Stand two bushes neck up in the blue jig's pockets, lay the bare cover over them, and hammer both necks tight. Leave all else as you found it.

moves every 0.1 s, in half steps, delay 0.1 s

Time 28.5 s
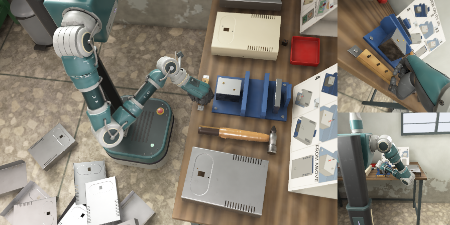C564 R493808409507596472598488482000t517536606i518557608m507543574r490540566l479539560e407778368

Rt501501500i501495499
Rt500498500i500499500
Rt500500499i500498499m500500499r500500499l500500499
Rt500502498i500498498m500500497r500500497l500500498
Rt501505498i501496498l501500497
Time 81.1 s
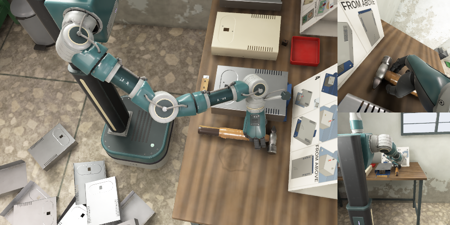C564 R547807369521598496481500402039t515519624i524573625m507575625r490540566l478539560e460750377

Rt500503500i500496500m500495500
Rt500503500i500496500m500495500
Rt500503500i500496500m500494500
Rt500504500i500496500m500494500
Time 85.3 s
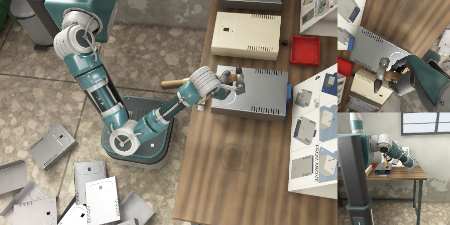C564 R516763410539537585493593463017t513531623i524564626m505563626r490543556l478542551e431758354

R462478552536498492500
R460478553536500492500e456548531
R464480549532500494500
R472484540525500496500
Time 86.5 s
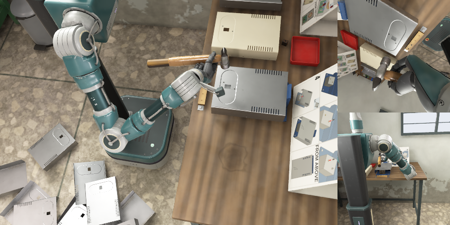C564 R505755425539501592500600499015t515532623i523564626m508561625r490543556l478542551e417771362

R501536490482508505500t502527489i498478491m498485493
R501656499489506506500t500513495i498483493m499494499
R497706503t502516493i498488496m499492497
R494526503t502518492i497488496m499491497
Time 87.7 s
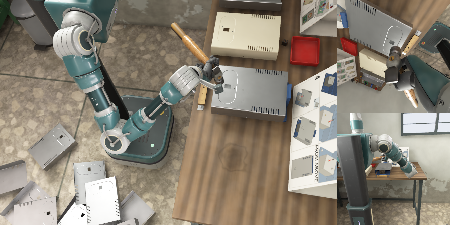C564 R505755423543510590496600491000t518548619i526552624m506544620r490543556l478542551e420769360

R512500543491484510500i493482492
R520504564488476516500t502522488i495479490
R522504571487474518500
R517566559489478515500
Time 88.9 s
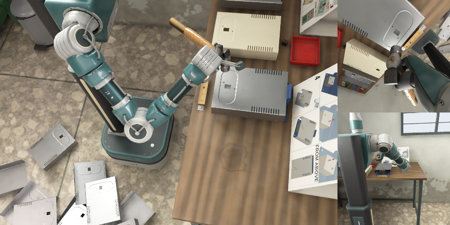C564 R510757439522523595485597480000t517548620i525552625m505544621r490544556l478542551e439764367

hold
R496496504504500498500
R496520507507500498500
R499638507504500498500
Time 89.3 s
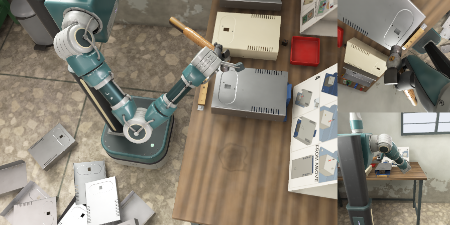C564 R509757439522520595486598483000t517548620i525552625m506543621r490544556l478542551e438765367

R499720504
R494550500
R497356494t503525487
R501458499t502524487
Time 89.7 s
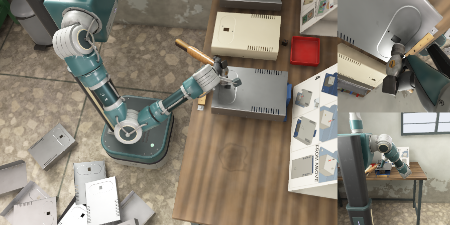C564 R509773439523518596487598485000t518546621i525551625m506544621r490544556l478542551e428773370

R496648504
R493540502
R497322497
R500320497t502523488i494483492m499490495
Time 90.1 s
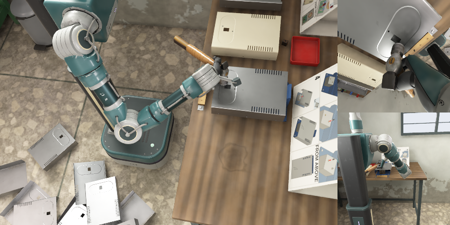C564 R509773439523518596487598484000t517548620i525552625m506543621r490544556l478542551e428773370

R496424504i494480491m499492496
hold
hold
R497496500t502522488i495479489
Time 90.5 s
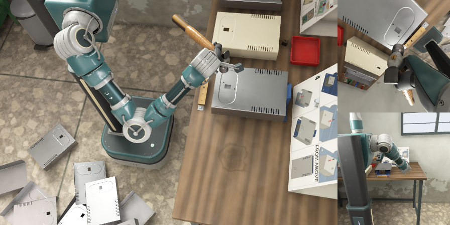C564 R509757439523518596486598485000t517548620i523553626m505542621r490544556l478542551e438766368

Ri495479489
hold
R499496501
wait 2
R497496506503498494500
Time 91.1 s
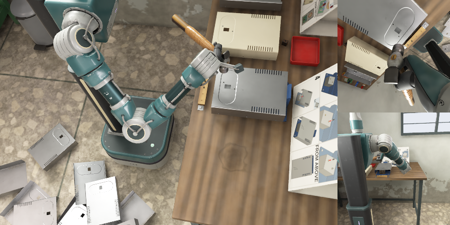C564 R509757439523518596486598485000t517548620i524552625m505542621r490544556l478542551e437766368

R498520509505496488500
R500636508505498491500
R500718506
R494550503
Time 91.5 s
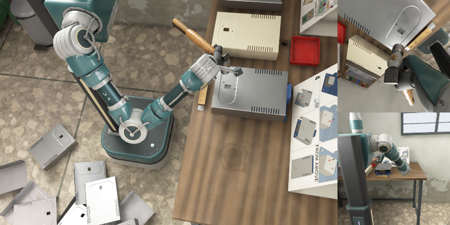C564 R510768440522513597492599489000t517548620i524552625m505542620r490544556l478542551e431771369

R496356496t503526486i495484492
R501458499
R497646503497500500500t503523487i494482491
R493542505
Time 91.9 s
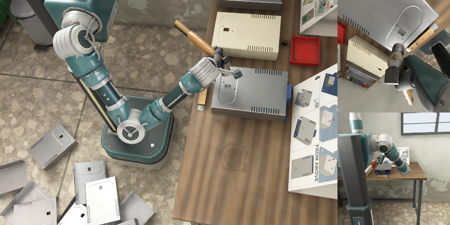C564 R510769440522513597493599488000t517547621i525550625m505542621r490544556l478542551e430771369

R496332496t503526486i494486493
R498318496i494486493m499492495
R494424503t502523488i493483492m499494496
R496486504
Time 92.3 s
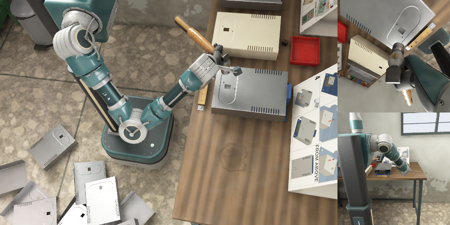C564 R509758439523513597493599488000t517548620i526550625m505541620r490544556l478542551e434768369

hold
Rt502523487i493482491
hold
R496498504497498500500
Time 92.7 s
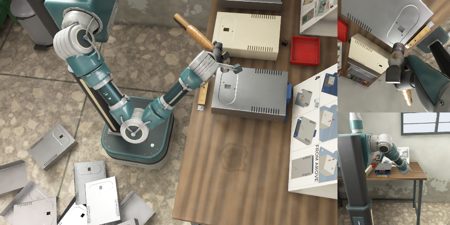C564 R509757440522513597492599489000t517548621i525551625m505541620r490544556l478542551e435768369

R496498507494498503500i494479489m499495497
R500572508496500504500
R505706507497500503500
R497656503
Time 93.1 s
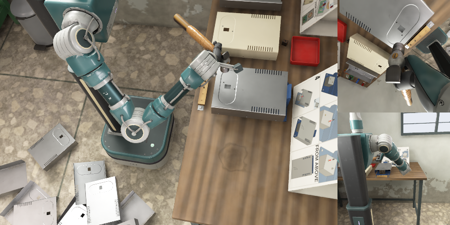C564 R509762441521514597491599488000t517548621i524551625m505541620r490544556l478542551e434769369

R492416500i494481490m499496498
R497380497t503525486i495484492m499494496
R500580503m499494497
R496626504m499495498
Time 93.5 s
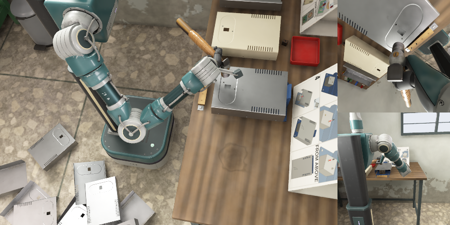C564 R509766441521514597491599487000t517548620i524551625m505540619r490544556l478542551e432770370

R493414502t503524487i496480491
R498378496i497482491m499495497
R501578501i496480490
R496624504t503525486i496481491
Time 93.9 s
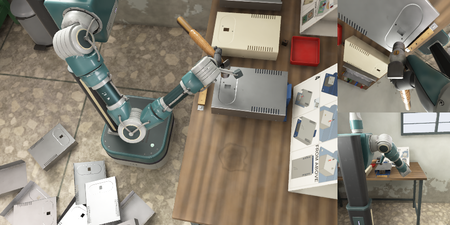C564 R509766441521515597491599487000t516547621i523552626m505539619r490544556l478542551e432771370

R493412502
R498302496
R496368502
Rm499496497
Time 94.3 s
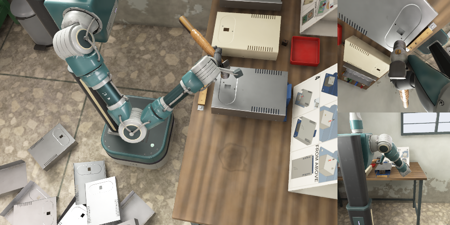C564 R509761440521514597490599487000t517548621i523552626m505539619r490544556l478542551e435769370

R496492504
hold
hold
hold
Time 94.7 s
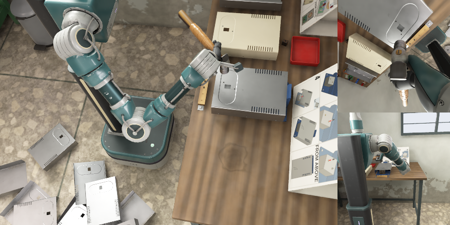C564 R509757441521514597490599488000t517548621i523552626m505540619r490544556l478542551e436768369

hold
R499496504
R497496503496500499500
R497496503
hold
R499498504
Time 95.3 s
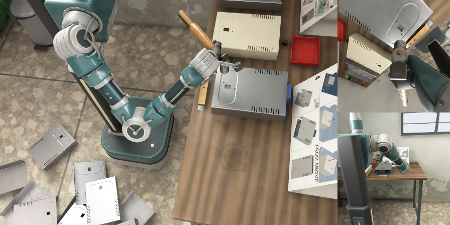C564 R509757441521515597490599487000t517548621i523552626m505540619r490544556l478542551e437768369

R496500513492498503500
R497526521485494505500
R501642520
R502722510m500496498
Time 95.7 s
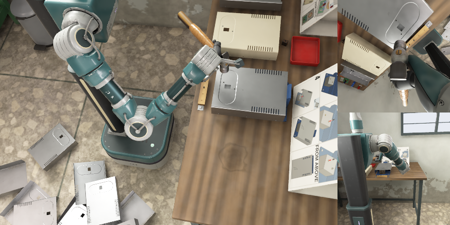C564 R509762444518520596489598482000t517548621i523552626m505540619r490544556l478542551e439767370

R493552499
R493354493
R501458499
R500646506t503524487i495479490
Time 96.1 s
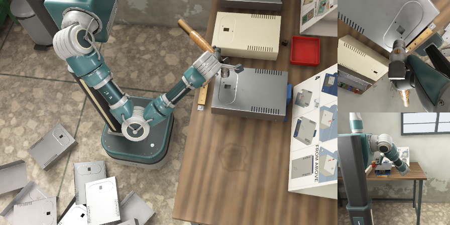C564 R509766444518520596490598481000t517548620i523552626m505540620r490544555l478542551e435770371

R494542503i495480490
R493352496t503525486i495482491
R500460497i495482491m500493496
R500648503
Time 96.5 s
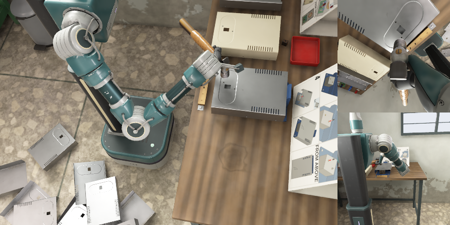C564 R509765444519521596490598481000t517548620i525551625m505541620r490544555l478542551e435770372

R494544503
R494330497e567452482
R497320497e573446482
R494426500i495479490m500496497
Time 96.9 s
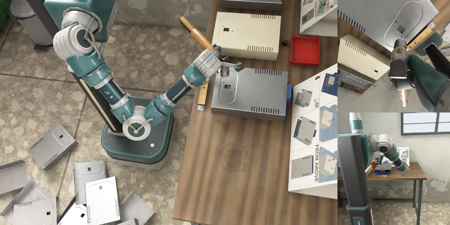C564 R509761444519521596490598481000t517548620i523553626m505540620r490544555l478542551e436770372

R494488503
hold
hold
hold
